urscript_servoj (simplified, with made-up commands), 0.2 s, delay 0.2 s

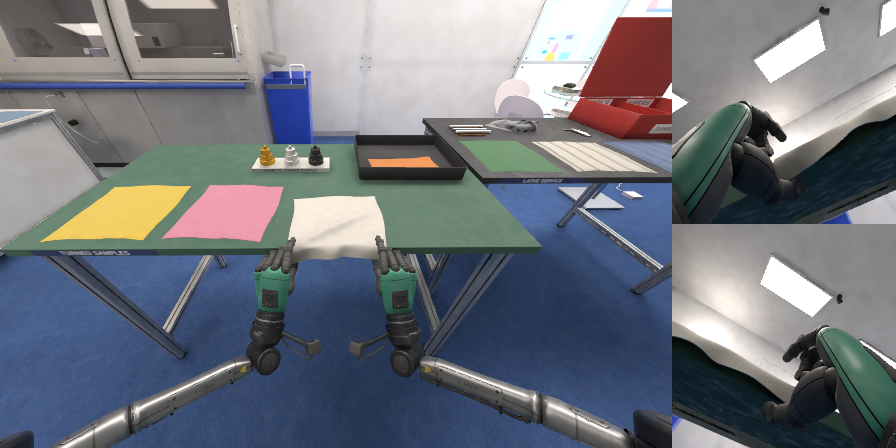R joints 39 40 -75 95 -102 -75 133, 545 -98 -3, 99 16 -1, 1 1 100, 37, tips 15 13 124, 15 85 126, 6 44 74, -10 40 66, -21 39 60. L joints 33 39 -67 94 -108 -71 136, 548 100 -4, 99 -17 -1, -1 1 -100, 34, tips 15 -12 124, 15 -78 125, 6 -44 75, -10 -40 66, -21 -39 59. Torso joints 167. Base. Head 0 28. Camera 190 0 396, 75 0 -66, 0 -100 0
right: servoj([0.6851, 0.6999, -1.3123, 1.6556, -1.7854, -1.3166, 2.3200])
right: rq_move(158)
right: set_thumb([0.015, 0.013, 0.124])
right: set_index([0.015, 0.085, 0.126])
right: set_middle([0.006, 0.044, 0.074])
right: set_ring([-0.010, 0.040, 0.066])
right: set_little([-0.021, 0.039, 0.060])
left: servoj([0.5822, 0.6742, -1.1695, 1.6436, -1.8798, -1.2353, 2.3688])
left: rq_move(165)
left: set_thumb([0.015, -0.012, 0.124])
left: set_index([0.015, -0.078, 0.125])
left: set_middle([0.006, -0.044, 0.075])
left: set_ring([-0.010, -0.040, 0.066])
left: set_little([-0.021, -0.039, 0.059])
set_torso([0.167])
set_base([0.000, 0.000, 0.0000])
set_head([-0.0008, 0.4902])

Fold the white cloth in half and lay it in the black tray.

right: servoj([0.6747, 0.7193, -1.3108, 1.6970, -1.7835, -1.3172, 2.2980])
right: rq_move(176)
right: set_thumb([0.015, 0.017, 0.124])
right: set_index([0.015, 0.079, 0.126])
right: set_middle([0.006, 0.044, 0.075])
right: set_little([-0.021, 0.039, 0.059])
left: servoj([0.5595, 0.7034, -1.1672, 1.7073, -1.8757, -1.2378, 2.3352])
left: rq_move(189)
left: set_thumb([0.015, -0.017, 0.124])
left: set_index([0.015, -0.070, 0.125])
